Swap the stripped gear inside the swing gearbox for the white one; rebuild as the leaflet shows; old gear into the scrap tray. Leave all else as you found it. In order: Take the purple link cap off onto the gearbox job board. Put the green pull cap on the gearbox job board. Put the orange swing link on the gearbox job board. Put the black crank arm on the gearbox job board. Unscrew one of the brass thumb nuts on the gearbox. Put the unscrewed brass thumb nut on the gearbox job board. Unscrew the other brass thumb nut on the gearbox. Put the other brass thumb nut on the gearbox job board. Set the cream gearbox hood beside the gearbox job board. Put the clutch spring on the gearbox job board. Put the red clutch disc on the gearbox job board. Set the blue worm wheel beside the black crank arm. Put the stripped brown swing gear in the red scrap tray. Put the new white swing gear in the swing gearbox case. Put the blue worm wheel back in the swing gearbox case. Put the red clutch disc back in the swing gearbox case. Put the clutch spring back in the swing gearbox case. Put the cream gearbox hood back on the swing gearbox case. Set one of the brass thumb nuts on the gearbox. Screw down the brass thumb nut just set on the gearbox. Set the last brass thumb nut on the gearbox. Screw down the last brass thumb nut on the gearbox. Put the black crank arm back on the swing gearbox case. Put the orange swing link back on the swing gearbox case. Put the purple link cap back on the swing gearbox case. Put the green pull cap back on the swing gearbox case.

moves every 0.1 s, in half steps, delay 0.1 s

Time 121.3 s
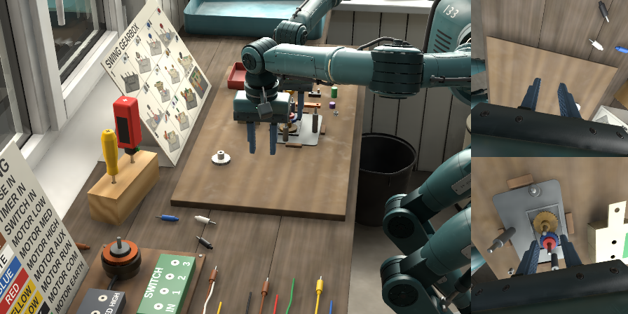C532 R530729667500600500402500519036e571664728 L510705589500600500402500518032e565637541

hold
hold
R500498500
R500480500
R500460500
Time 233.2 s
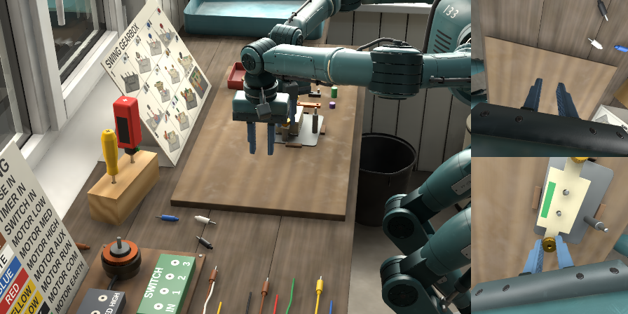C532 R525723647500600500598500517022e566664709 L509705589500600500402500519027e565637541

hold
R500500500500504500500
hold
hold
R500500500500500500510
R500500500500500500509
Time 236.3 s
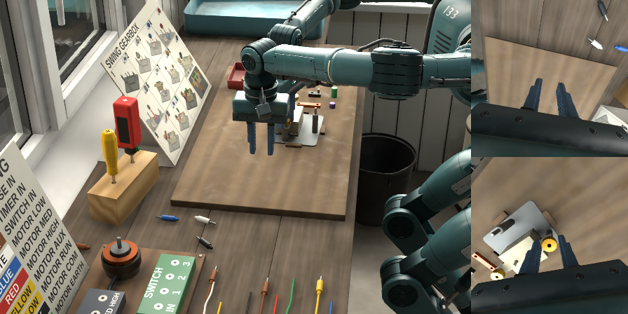C532 R525723647501600500451500413031e566662709 L509705589500600500402500519027e565638541

R500500500500384500500e501494502
R500500500501384502500
R500498500500384503500
R500500500500392500469
R498500501500432500500
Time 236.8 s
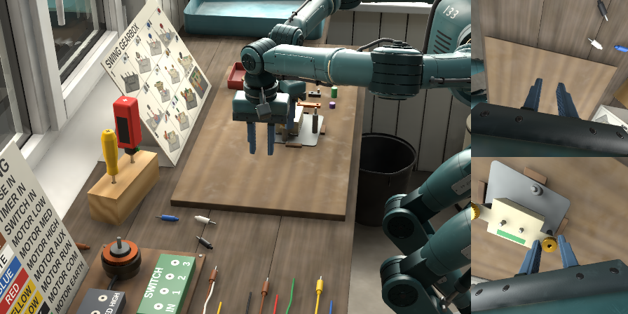C532 R525723647500600500552500414031e566662709 L509705589500600500402500519027e565638541

R499500498500474500500
hold
R500500500500508500500
R500500500500548500500e500496500
R498500501500590500500
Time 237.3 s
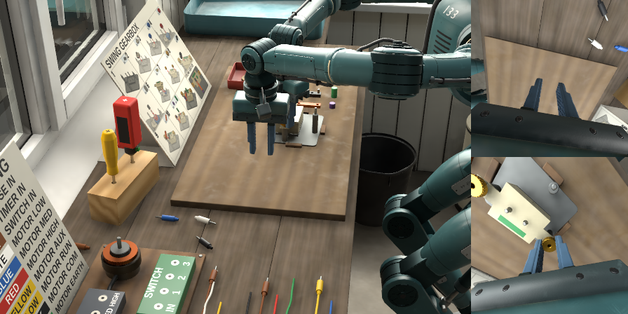C532 R525723646500600500564500423022e566663709 L509705589500600500402500519027e565638541

R498500501500612500500e499494498
R498500501500618500500
R500500500500618500500
R500500500500618500500
R500500500499618498500e500502500
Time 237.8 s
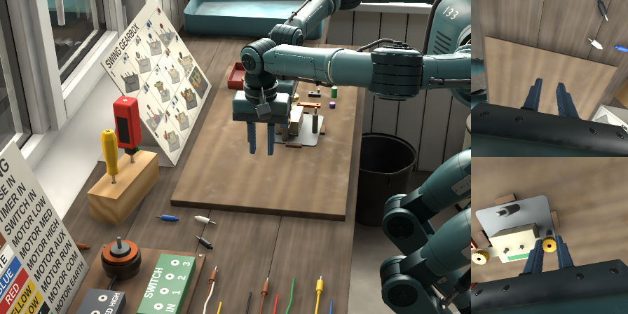C532 R525723646500600500468500405022e566663709 L509705589500600500402500519027e565638541

R500500500499618498500
R500500500500618500500e500496500
R500500500500618500500
R500500500500618500500
R500500500500618500500e500500500
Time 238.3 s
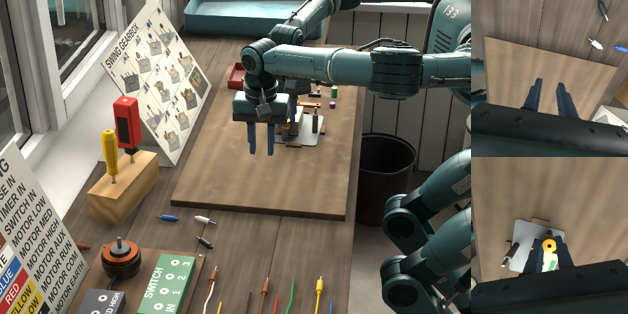C532 R525723646500600500402500483022e566663709 L509706589500600500402500519027e565638541

R498500501499618498500
R500500500499618498500
R500500500500618500500e500500500
R500500500500618500500
R500500500499618498500
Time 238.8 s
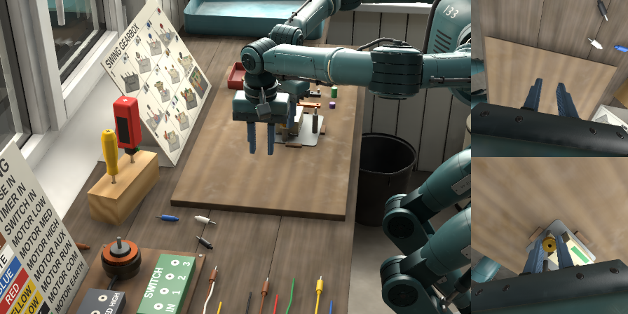C532 R525723646500600500437500578022e566663709 L509705589500600500402500519027e565637541

R498500501499618498500e499502498
R498500501499618498500
R500500500500618500500e500498500
R500500500500618500500
R500500500500618500500
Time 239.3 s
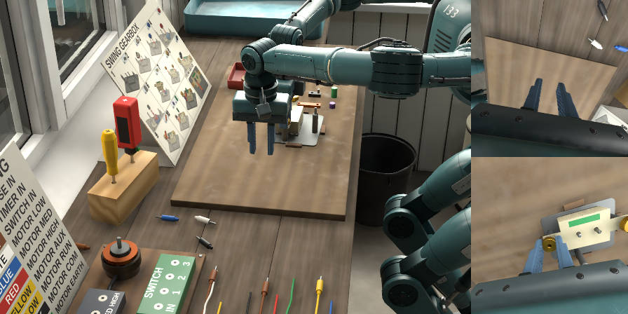C532 R525723646500600500538500592022e566664709 L509705589500600500402500519027e565637541

R498500501500618500500e500500500
R498500501500618500500
R498500501500618500500
R498500501498610501500e498500501
R500500500498572501500
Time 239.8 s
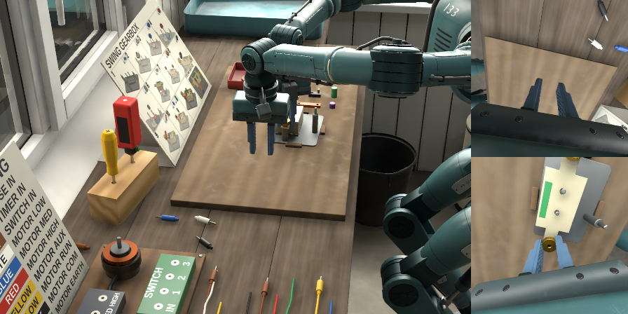C532 R525723646500600501599500512022e566664709 L509705589500600500402500519027e565637541

R500500500500530500500
hold
hold
R500500500500504500513
hold
